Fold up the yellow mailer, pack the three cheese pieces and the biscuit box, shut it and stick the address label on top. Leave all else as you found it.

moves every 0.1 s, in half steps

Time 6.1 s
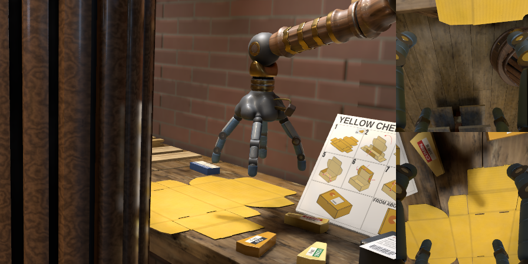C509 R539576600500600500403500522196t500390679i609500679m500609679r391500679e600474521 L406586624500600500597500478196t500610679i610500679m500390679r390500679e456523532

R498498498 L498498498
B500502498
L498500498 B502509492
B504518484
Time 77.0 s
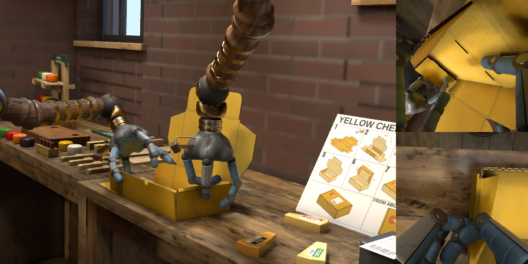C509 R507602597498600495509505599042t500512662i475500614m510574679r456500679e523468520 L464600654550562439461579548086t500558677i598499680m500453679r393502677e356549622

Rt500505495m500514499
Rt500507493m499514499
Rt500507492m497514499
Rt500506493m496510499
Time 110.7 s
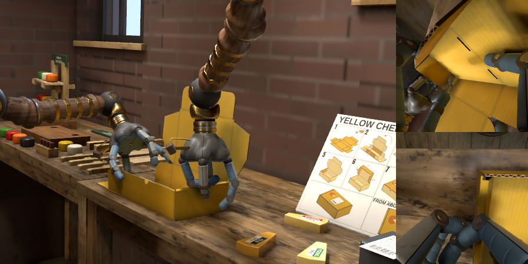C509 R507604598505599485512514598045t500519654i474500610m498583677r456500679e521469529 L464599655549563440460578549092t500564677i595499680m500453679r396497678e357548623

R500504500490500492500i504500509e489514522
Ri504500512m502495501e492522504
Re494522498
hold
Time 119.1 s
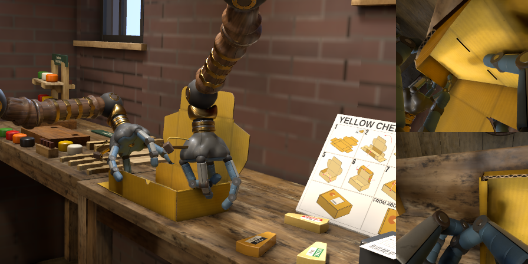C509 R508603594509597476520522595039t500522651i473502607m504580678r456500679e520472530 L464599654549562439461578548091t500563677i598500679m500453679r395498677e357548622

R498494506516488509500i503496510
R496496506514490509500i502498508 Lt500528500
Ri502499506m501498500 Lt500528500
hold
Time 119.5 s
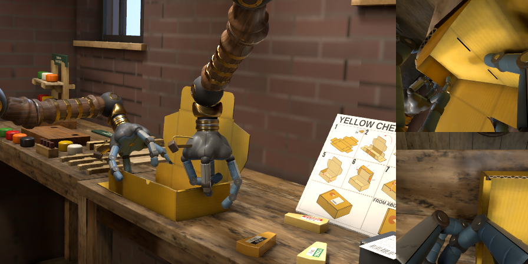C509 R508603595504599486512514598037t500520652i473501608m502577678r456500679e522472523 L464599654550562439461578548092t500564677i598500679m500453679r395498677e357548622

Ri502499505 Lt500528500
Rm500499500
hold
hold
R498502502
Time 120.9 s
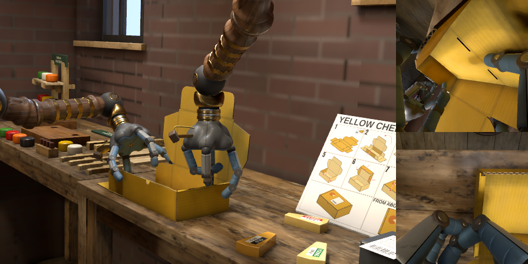C509 R508594597503600491512508599036t500520652i473501608m503575678r456500679e524466518 L464599654550562439461578548092t500564676i598500679m500453679r395498677e356548622

R481446519506500490500e506464510
R483458517504500488500e503474516
R486472513502502492500e501486514
R492486506502502496500e500494506
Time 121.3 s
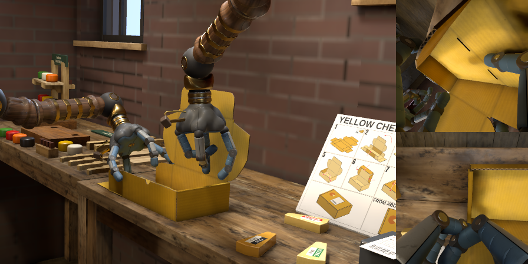C509 R505585600510599495513504599036t500520652i473501608m503575678r456500679e525460519 L464599654550562439461578548092t500564676i598500679m500453679r395498677e356548622

hold
hold
hold
R491502514500498502500t500488509i515499536m499478503r511500500
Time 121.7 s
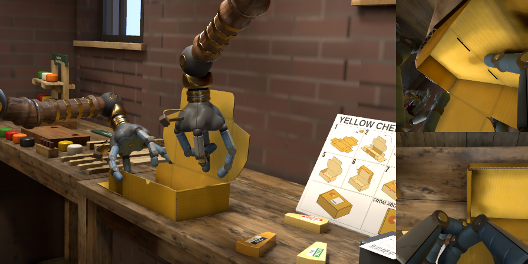C509 R505584600510599495513503599036t500520652i473501608m503575678r456500679e525460519 L464599654550562439461578548092t500564676i598500679m500453679r395498677e356548622

R481504531502498506500t500451525i563499570m497463501r506500500
R470508551506498510500t500443525i570500567m497472500r499500499
R462514565509498514500t500451514i564500542m498490498r489500499e485534537
R461532571509498514500t500467504i541500512m499508499r483500500e480544545
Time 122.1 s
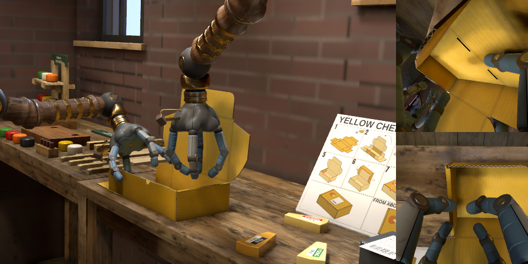C509 R499586610503600499512500599060t500466678i532500676m500545679r458500678e523464524 L464599654550562439461578548092t500564676i598500679m500453679r395498677e356548622

R462554565508498512500t500476501i529500503m500516500r481500500e475556541
R472574545508500508500t500482500e473562531
R485582523t500489500e473562523
R492572508i505500500e478548513
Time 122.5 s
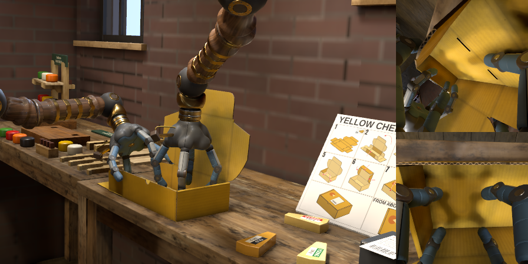C509 R493601621497600503511497599100t500440678i560500679m500560679r440500679e517477532 L464599654550562439461578548092t500564676i598500679m500453679r395498677e356548622

R496554502
R498540500502500500500m500501500
R498532500 L494510502
R498528500 L492500504500500500500
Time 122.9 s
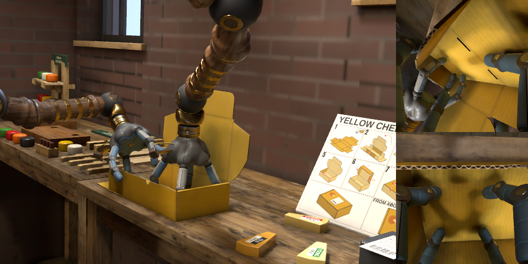C509 R492610621497600504512497599103t500439678i561500679m500561679r439499678e515483533 L464599654550562439461578548092t500564676i598500679m500453679r395498677e356548622

R498534500r499501501 L488488508502500502500t500528500
R498534500 L487468515504500506500t500526500r500498501
R498534498t500500502r498501503 L483452523504500506500t500520500r501497501
Rt500500501i499500500m500499500r499502502 L472454543500502500500t500508502r502495502e493494528
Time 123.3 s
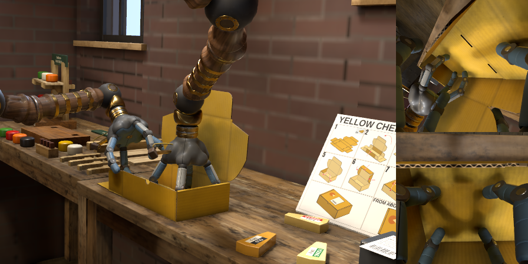C509 R492610622499600501512499599104t500437678i561500678m500561678r439498677e514483536 L461593657548565441458576550119t500591677i598500679m500453679r394498677e356548623

Rt500503500i494500499m500495499r504502501 L460464557496502494500t500490503r503495502
Rt500506500i490500499m500491499r508502500 L458480564492500492500t500484502r502498501
Ri491501499 L462492555490500492500t500484500r499503500
L472498543492502494500t500490499r498506500
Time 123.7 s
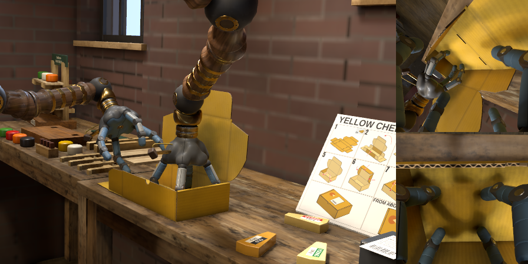C509 R493611622499600500512500599098t500438678i555500678m500555678r440499677e513483536 L453587670551560438463580546106t500578679i598500679m500453679r396494679e355546630

Ri499500500m500499500r506501501 L481498529r497505500
Rt500504500i502500500m500502500r504501501 L492498512498500500500t500498500r498503500
Rt500504501i504500501m500503501r503501502 Lt500499500
Rt500503501i505500501m500504501r502501502 L500500498500500500500t500499500
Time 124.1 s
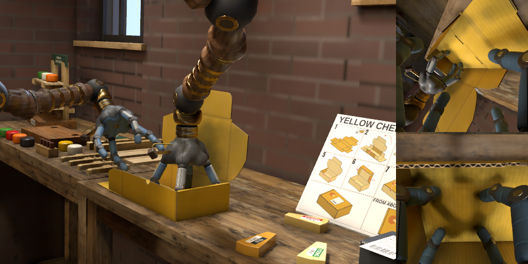C509 R493611621499600500513500599098t500438678i554500677m500555677r440499677e513483536 L450587673551557436464582544101t500573679i598500679m500453679r393499679e355545633

Rt500502501i505500501m500504501r501501502
Ri506500501m500505501 Lt500487500i492500501m500506501r504501500
R498532496t500501501r500501502 Lt500490503i485500502r515501504
Rm500505501 Lt500494505i485500502m500506501
Lt500494504i491500502m500506501r515500503
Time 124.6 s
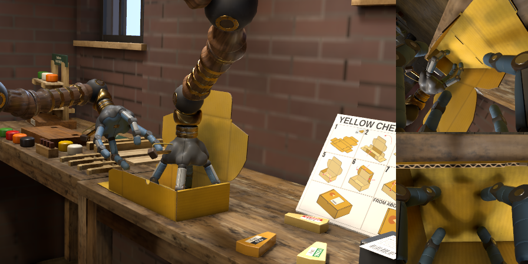C509 R493611621499600500513500599099t500438678i557500678m500556677r440499677e514483536 L450587673551557436464582545086t500563681i586500680m500458680r404500681e354545633

Lt500492503i493500502m500506501r515500502
Ri504500501m500504501 Lt500488502i493500503m500506501r515500502
Rr499501502 Lt500487501i492500502m500506501r515500501
Lt500485500i491500502m500506501r514500501
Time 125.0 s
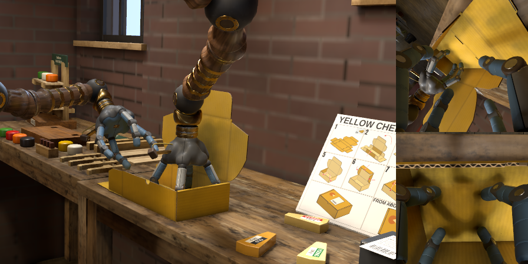C509 R493611621499600500513500599099t500438678i557500678m500557678r440499677e514483536 L450587673551557436464582545069t500552685i578500683m500464681r420500684e354545633

Rm500504501 Lt500483498i490500501m500506500r513500501
Lt500483497i490500501m500507500r511500501
Lt500483496i490500501m500508499r510500501
Lt500483496i490500501m500509499r510500501
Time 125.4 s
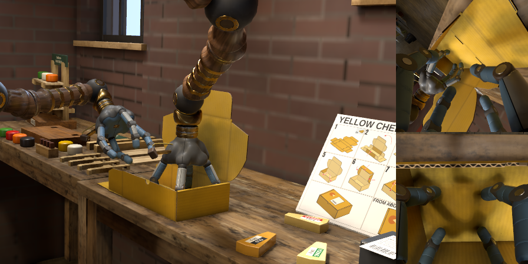C509 R493611621499600500513500599100t500438678i557500678m500557678r440499677e514483536 L450587673551557436464582545041t500531682i567500684m500471681r434500685e354545633

Li490500500m500509497r510500500
Li490500500r511500500
Li489500499r511500499
L504500500i490500500r511500500
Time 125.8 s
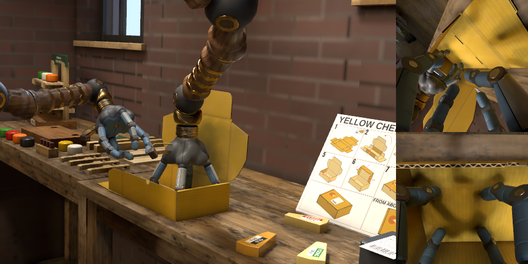C509 R493611621499600500513500599100t500438678i557500678m500557678r440499677e514483536 L450587673551557436464582545021t500520679i555500685m500480679r446500685e354545633

Li490500500r510500499
Li491500500r510500499
L502500498i490500499r511500498
Li489500498r510500498
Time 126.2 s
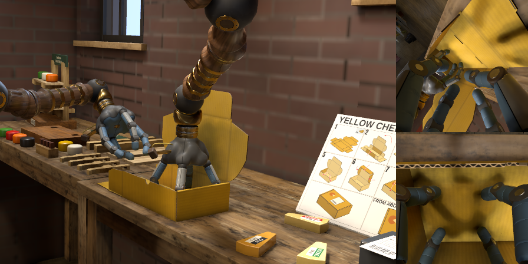C509 R493611621499600500513500599100t500438678i557500678m500557678r440499677e514483536 L450587674551557436464582545020t500520679i545500685m500480679r457500684e355545633

Li489500498r510500498
L502500502498498502500i490500498r510500498
L506502508494492504500i490500498r509500498
L513502514490486506500i490500498r509500498
